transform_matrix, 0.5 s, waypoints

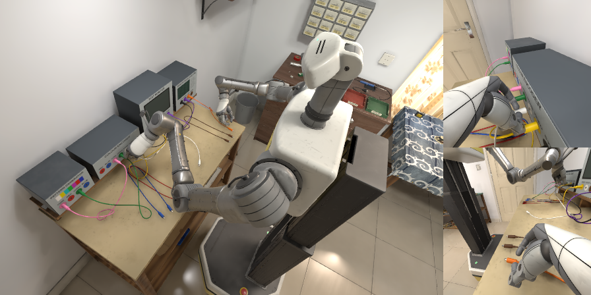R 430 -439 787, -63 5 -78, 11 99 -2, 7, tips 17 34 122, 18 67 124, 7 47 80, -11 43 71. L 681 99 877, 47 -3 -88, 3 -100 6, 0, tips 18 -40 122, 19 -62 123, 7 -48 69, -11 -46 61. Base. Camera 97 532 1744, 22 -61 -76, -87 -48 13
right matrix: -0.772 0.105 -0.627 0.430 0.091 0.994 0.055 -0.439 0.629 -0.015 -0.777 0.787; gripper: 0.007; thumb: 0.017 0.034 0.122; index: 0.018 0.067 0.124; middle: 0.007 0.047 0.080; ring: -0.011 0.043 0.071
left matrix: 0.880 0.029 0.473 0.681 0.052 -0.998 -0.035 0.099 0.471 0.055 -0.880 0.877; gripper: 0.000; thumb: 0.018 -0.040 0.122; index: 0.019 -0.062 0.123; middle: 0.007 -0.048 0.069; ring: -0.011 -0.046 0.061
base: 0.000 0.000 0.000

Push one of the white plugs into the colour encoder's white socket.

right matrix: -0.772 0.105 -0.627 0.431 0.092 0.994 0.054 -0.439 0.630 -0.015 -0.777 0.787; thumb: 0.017 0.033 0.122; index: 0.018 0.067 0.123; middle: 0.007 0.046 0.080
left matrix: 0.884 0.038 0.466 0.674 0.058 -0.998 -0.029 0.099 0.464 0.052 -0.884 0.877; thumb: 0.020 -0.060 0.114; index: 0.022 -0.043 0.113; ring: -0.011 -0.045 0.061
